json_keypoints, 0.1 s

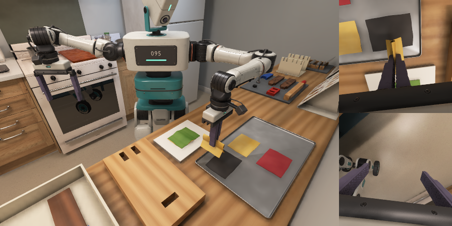R 317 -409 197, 0 0 -100, 0 -100 0, 128. L 482 247 84, 1 1 -100, 70 -72 0, 4. Base. Camera 1004 86 565, -84 -2 -55, -2 100 -1
{"right": {"points": [316.6, -409.3, 317.4, 316.5, -335.2, 197.5, 316.6, -483.2, 197.4]}, "left": {"points": [480.8, 246.3, 204.1, 490.2, 238.3, 84.1, 473.5, 255.5, 84.0]}, "base": [0.0, 0.0, 0.000]}

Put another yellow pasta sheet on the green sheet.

{"right": {"points": [316.5, -409.5, 317.2, 316.5, -335.4, 197.2, 316.6, -483.4, 197.2]}, "left": {"points": [445.6, 210.0, 203.2, 454.9, 200.4, 83.3, 436.4, 219.3, 83.2]}, "base": [-0.1, 0.0, 0.000]}
